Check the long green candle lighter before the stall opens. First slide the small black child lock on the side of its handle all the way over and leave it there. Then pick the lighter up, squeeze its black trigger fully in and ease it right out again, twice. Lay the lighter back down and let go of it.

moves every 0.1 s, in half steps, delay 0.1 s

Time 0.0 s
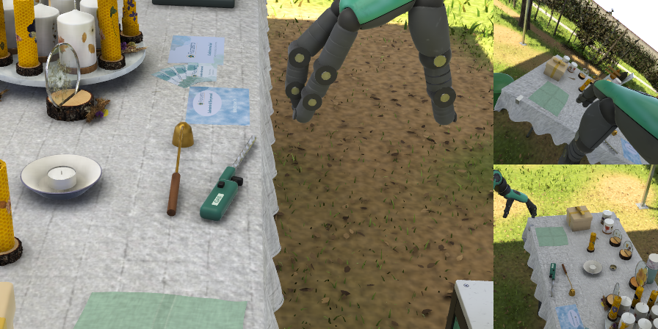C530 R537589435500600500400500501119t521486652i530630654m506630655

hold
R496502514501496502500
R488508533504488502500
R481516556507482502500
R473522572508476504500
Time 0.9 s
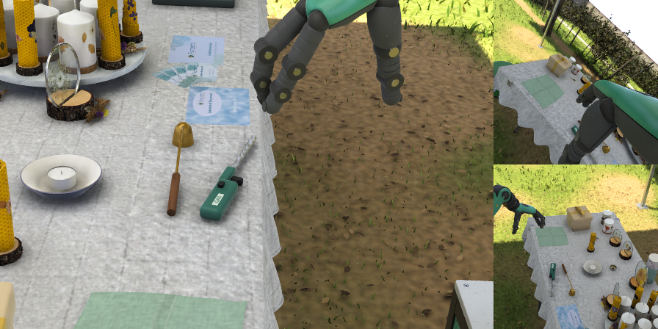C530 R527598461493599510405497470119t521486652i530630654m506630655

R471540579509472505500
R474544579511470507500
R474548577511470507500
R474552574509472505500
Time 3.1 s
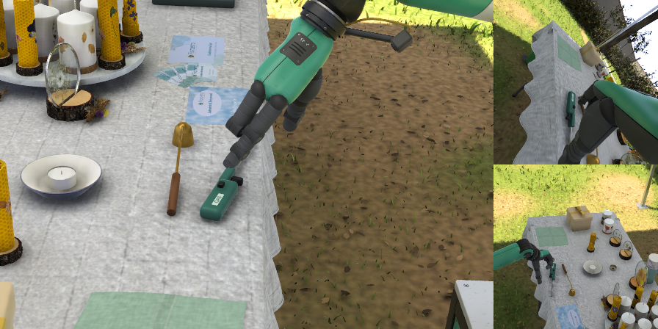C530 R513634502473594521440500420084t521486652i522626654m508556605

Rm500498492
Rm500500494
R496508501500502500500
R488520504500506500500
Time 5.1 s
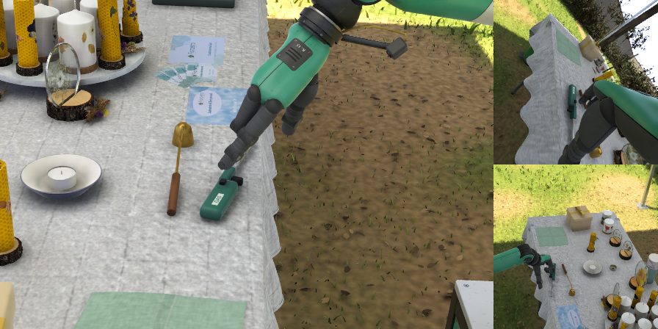C530 R512635506473594521437500422086t521486652i522630653m508555593

hold
hold
hold
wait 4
R478508492
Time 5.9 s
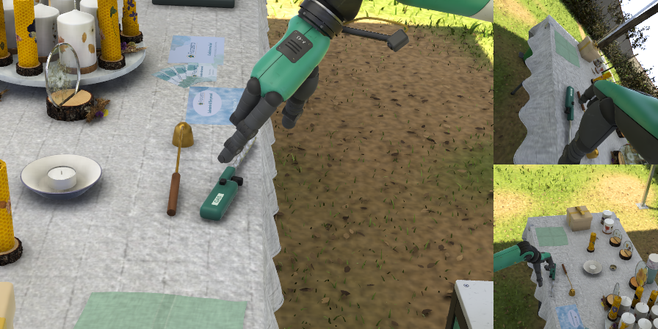C530 R512635506474594522437500423086t521486652i522630652m508555593

R459518484
R458528479
R468534479
R479534483
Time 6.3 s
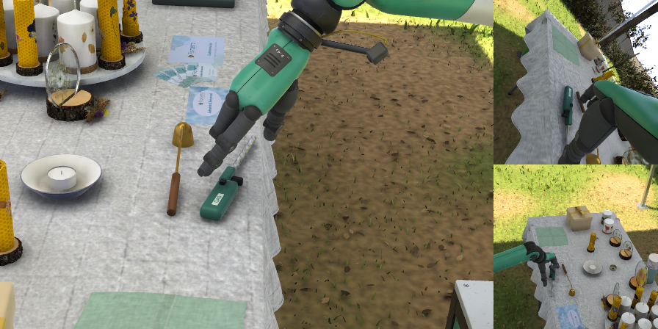C530 R504639502474594522437501423086t521486652i522630652m508555593

R493530491
R503522498
R509514498
R515506496
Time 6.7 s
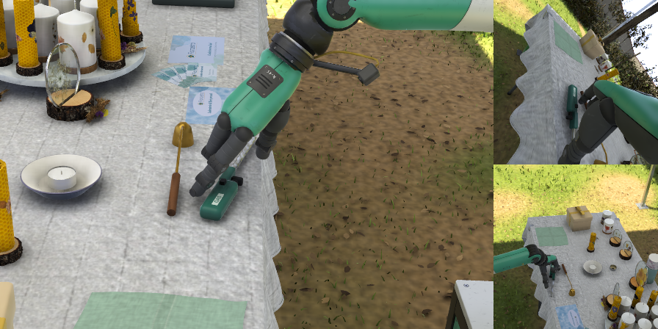C530 R503646500474594522437500423086t521486652i522630652m508555593

R518500494
R521500494i499499500
R521500494
R516500495
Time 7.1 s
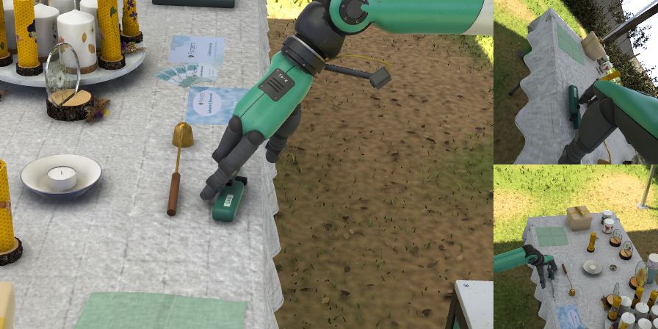C530 R508646499474594522437500423085t521486652i521629652m508555593

R506498495
R499494498
R494486502
R497470505
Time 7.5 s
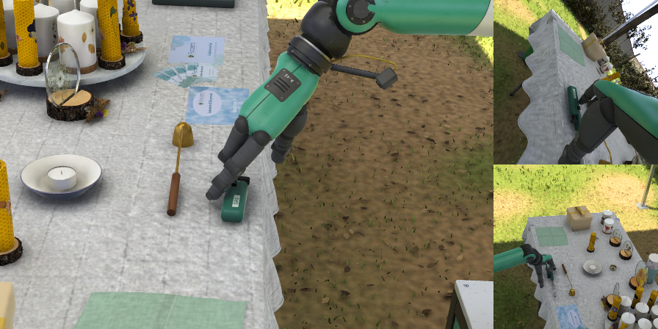C530 R508645499474594522437500423085t521486652i521629652m508555593

R505458509
R518458519
R525464526
R518480519
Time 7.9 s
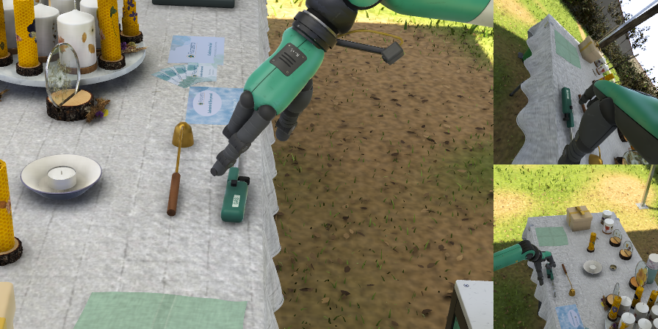C530 R511636502473594522437500422085t521486652i521629652m508555593

R505494506
R500500500
hold
hold
hold
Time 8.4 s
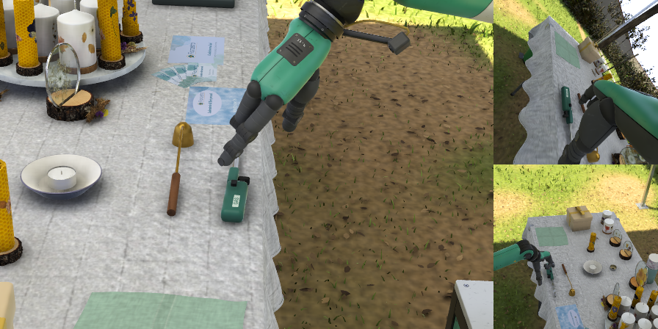C530 R512635503474594522437500423085t521486652i521629652m508555593

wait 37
R500498497498494507500
R501498494497488515500
R502498493497484522500
R501498492495482527500
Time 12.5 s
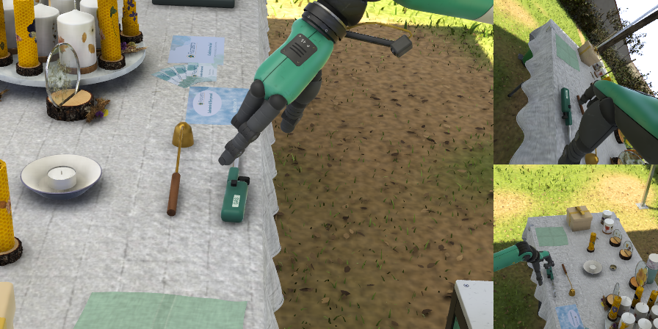C530 R512634503468593519440496420085t521486652i521629652m508555593

R500500490495482529500
R500502490498484530500
R499502488499486531500
R500502487500488533500
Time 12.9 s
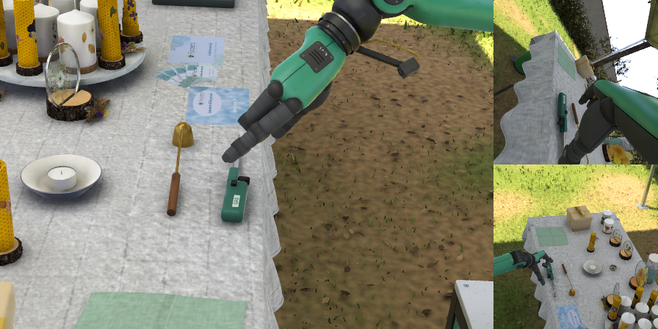C530 R511634500446584511454482413085t521486652i521629652m508555593

R499504486500492533500
R498504484503494533500
R498508481506498533500
R497508480509502534500
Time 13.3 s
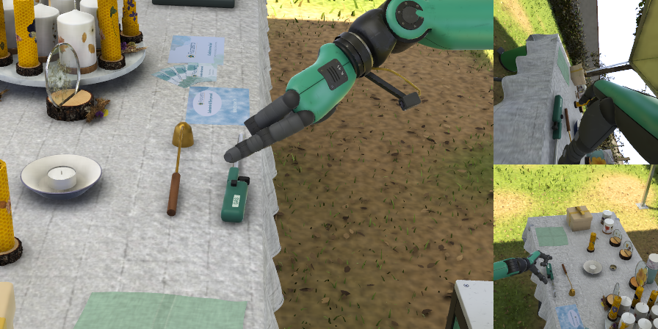C530 R509634496425565508467473410085t521486652i521629652m508555593

R497512480512504531500
R495512478515508529500
R494514477520512525500
R494512477522512521500
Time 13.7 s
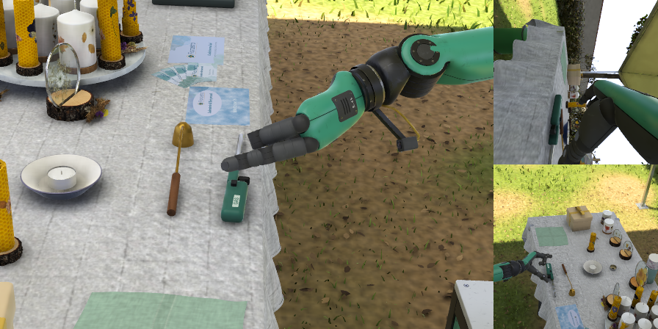C530 R508636492413545518468475409085t521486652i521629652m508555593

R495510478520512515500
R495510481519512508500
R495512484519514505500
R496514485522514503500
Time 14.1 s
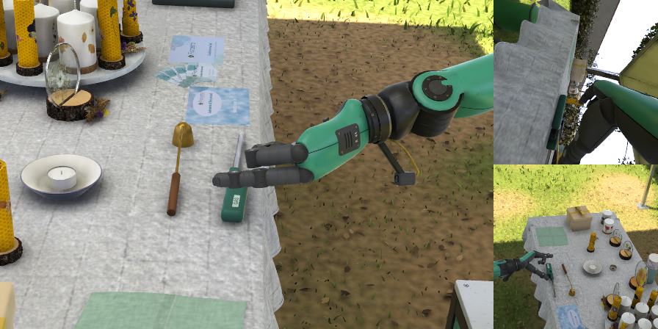C530 R506638488411532532462484409085t521486652i521629652m508555593

R496510485518510501500
R497506492510506500500
hold
R500500500
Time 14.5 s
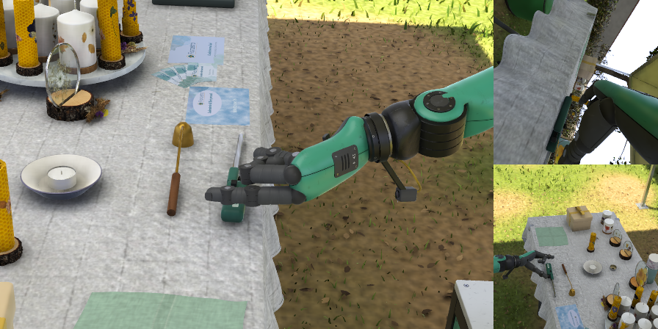C530 R506640486413527541456494411085t521486652i521629652m508555593

hold
hold
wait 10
R497512500500500497500
R496524501503500495500
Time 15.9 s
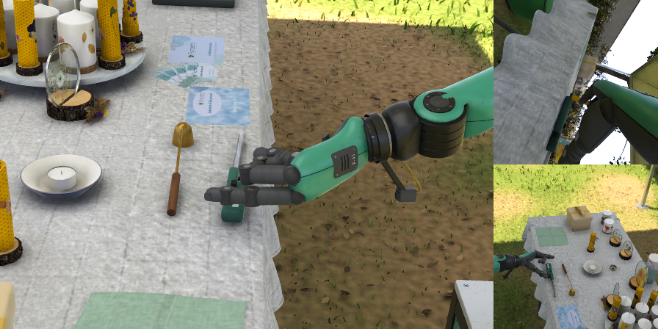C530 R506640486413527541456494411085t521486652i521629652m508555593

R493526501503500495500
R493526501503500495500
R488520501503502495500
R486514501
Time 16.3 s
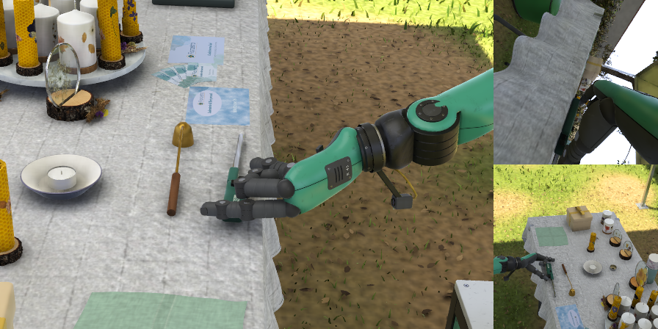C530 R504645487414529542455498411085t521486652i521629652m508555593

R487508500500500497500
R492504499
hold
hold
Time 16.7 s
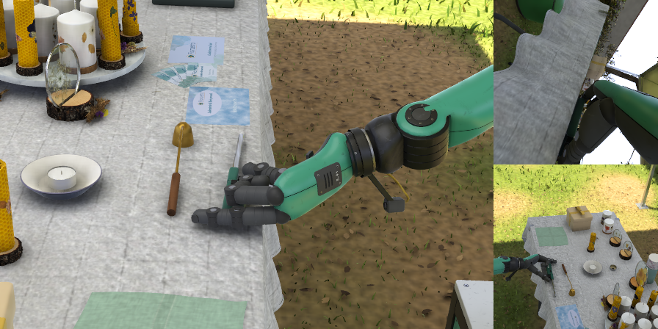C530 R502648487415531543455500411085t521486652i521629652m508555593

R500500500t500503501i500490502
Rt500505501i500488502
Ri500490501
Rt500503501
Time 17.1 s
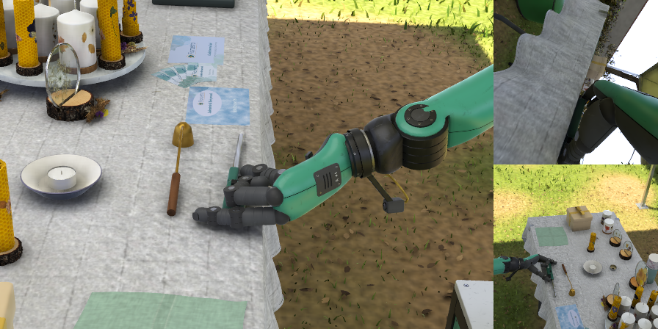C530 R502648487415531543455500411077t522490653i521619654m508555593

Rt499505501i500497501m500500499
Rt499507502i500496502m500499496
Rt500507501i500494501
Rm500500496
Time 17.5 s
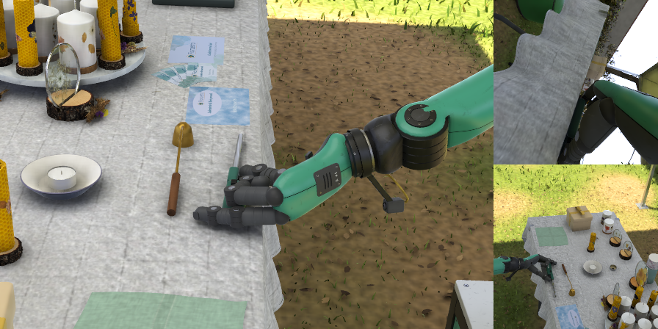C530 R502648487415531543455500411075t521491653i521619655m508554590

Rm501500496
Ri500496501m501500496
hold
R500498500m500501497
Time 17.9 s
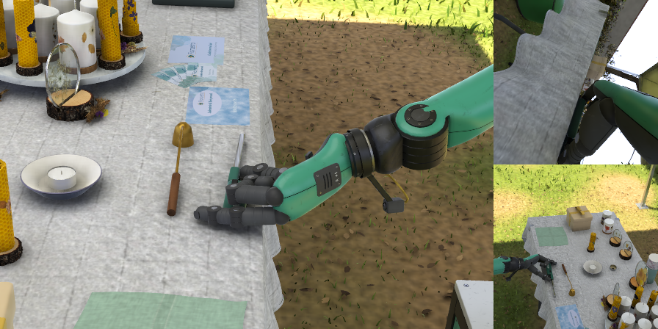C530 R502648487415531543455500411074t522492653i521617655m509554585

R500490500t500505501m500501499
R500482500498500504500i500496500
R500468500496500508500t499504501m500500501
R501454502495500509500
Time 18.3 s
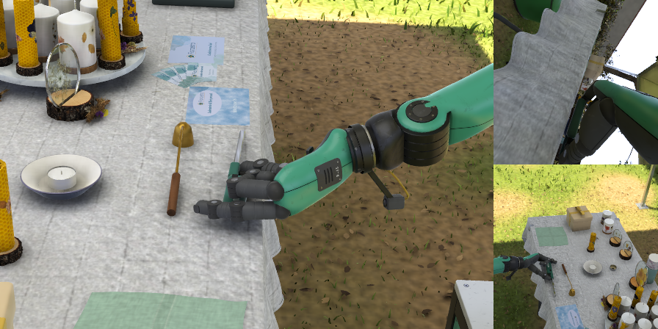C530 R502644487414529543455497411074t522491653i521616654m509555584

R500444500493502511500t500504501i500498501m500499502
R500442500494502512500
R500450500496500511500
R500462500498500507500
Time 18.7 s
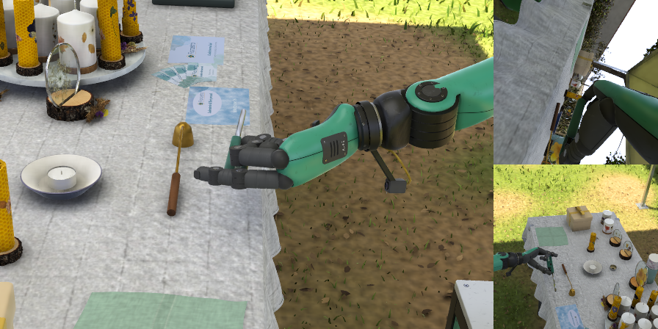C530 R502631487412524542455489411074t522491653i521618655m509554586

R501480502m500500501
hold
hold
hold
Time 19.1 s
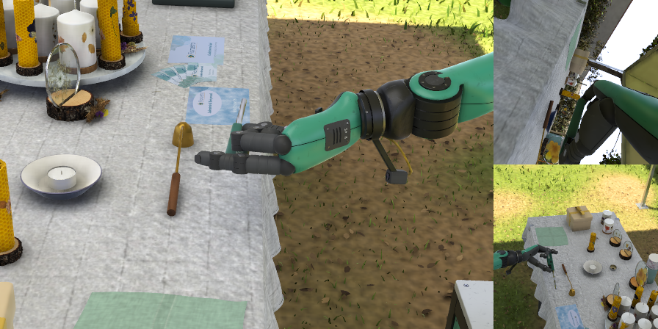C530 R502629487412523542455489412074t522491653i521618655m509554587

Rt500512502i501488501
Rt500525503i502475501m500500499
Rt501539502i503463499m500500497
Rt501541502i503464499m500500496
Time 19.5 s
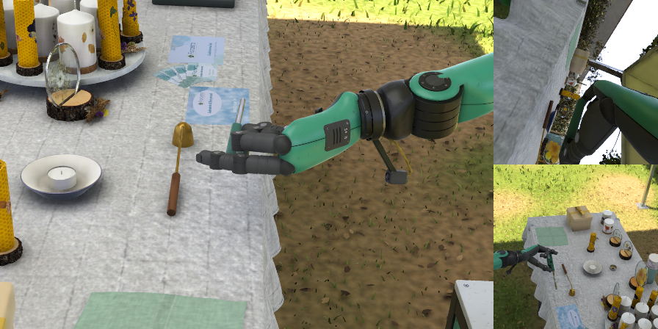C530 R502629487412523542455489412068t522494653i522612655m509554586

Rt501543499i502466497m500500496
Ri502468497m500500496
Rt501540499m500501497
Rm500501498
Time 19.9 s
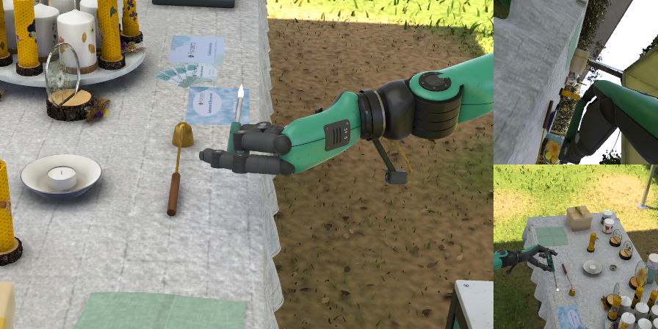C530 R502629487412523542455489412062t522497653i522605654m509554580

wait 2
Rt502532501i502478500m500501498
Rt501525502i501485501
Rt501517502i500492501
Rt500512502i500494501
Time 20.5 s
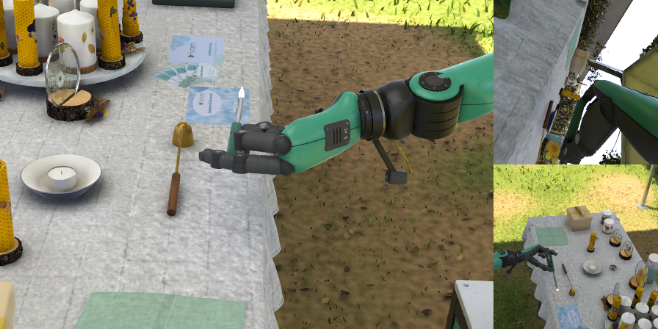C530 R502629487412523542455489412066t522496653i522609655m509556578

Rt500510502i500494501
Rt500509501i500494501
Rt500509501i500495501m500500501
Rt500508501i500496500m500499502
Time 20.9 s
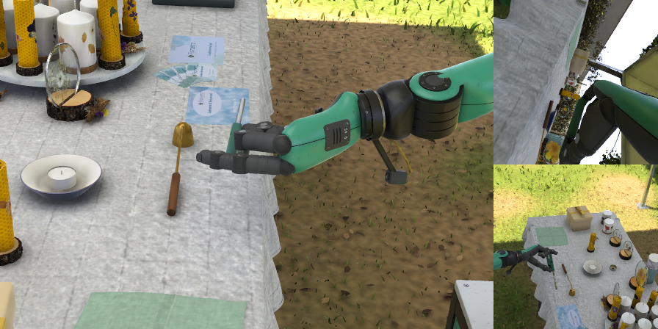C530 R502629487412523542455489412071t522493653i521613654m509556578

Rt500507501m500499503
Ri500495501m500499504
Rt499510502i500492502m500500504
Rt500521502i501481501
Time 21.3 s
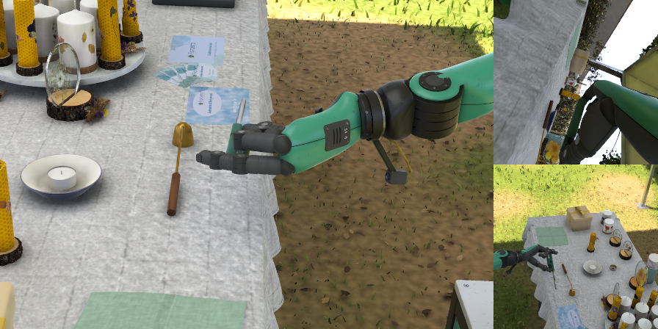C530 R502629487412523542455489412071t522493653i521615654m509555581

Rt501535502i503467499m500500501
Rt501543500i503461497m500500498
Rt501542500i503465498m500500497
Rt501542500i503469498m500500497
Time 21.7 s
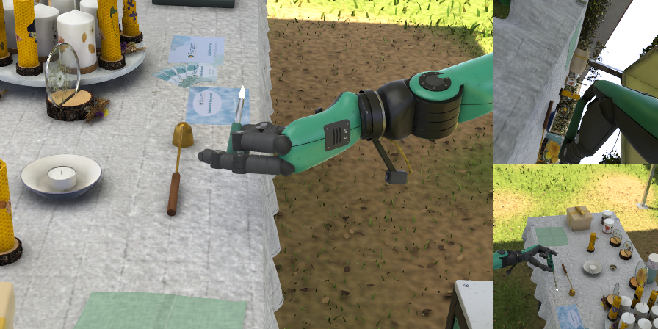C530 R502629487412523542455489412063t522497653i522606654m509555582

Rt501540500m500501497
hold
hold
Rt501532501i501477500m500500499
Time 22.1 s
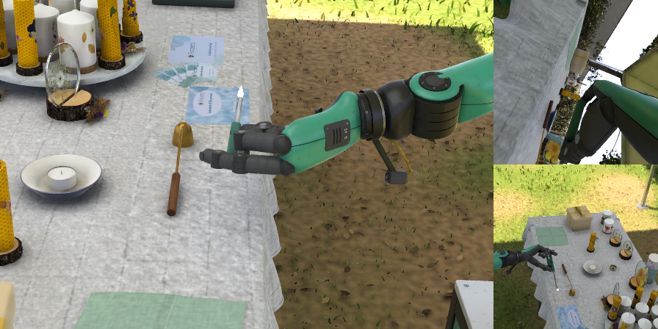C530 R502629487412523542455489412063t522497653i522606654m509556579

Rt501524502i501484501m500500499
Rt501516502i500491501
Rt500512502i500494501
Rt500510502i500495501
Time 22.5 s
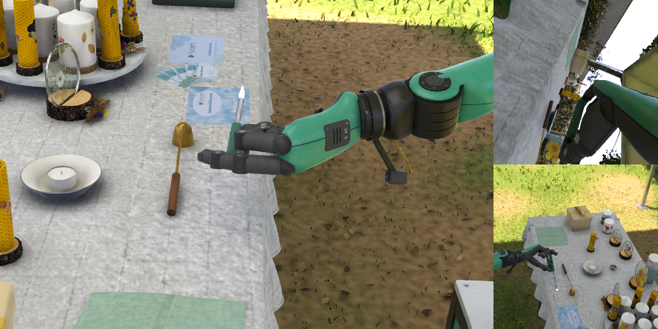C530 R502629487412523542455489412068t522495653i522611654m509556578

Rt500509501i500495501
Rt500509501i500495500m500500501
Rt500508501i500495500m500500502
Rt500507502i500495501m500499503
